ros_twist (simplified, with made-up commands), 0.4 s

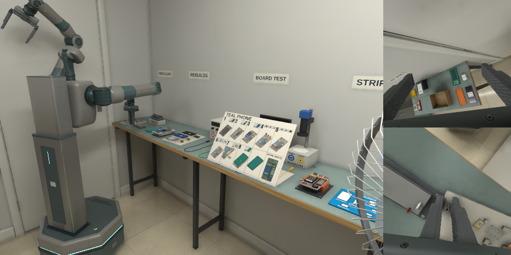R 592 -72 839, 0 0 -100, 1 100 0, 16. L -22 336 1539, -19 64 -75, 64 -49 -59, 128. Base. Camera -1104 -1292 1345, 90 34 -26, 36 -93 0

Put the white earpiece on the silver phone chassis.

right_twist: {linear: {x: -0.001, y: 0.001, z: 0.001}, angular: {x: 0.00, y: 0.01, z: 0.00}}
right_gripper: {position: 0.010}
left_twist: {linear: {x: 0.000, y: 0.000, z: 0.000}, angular: {x: 0.00, y: 0.00, z: 0.00}}
left_gripper: {position: 0.128}
cmd_vel: {linear: {x: 0.000, y: 0.000}, angular: {z: 0.000}}
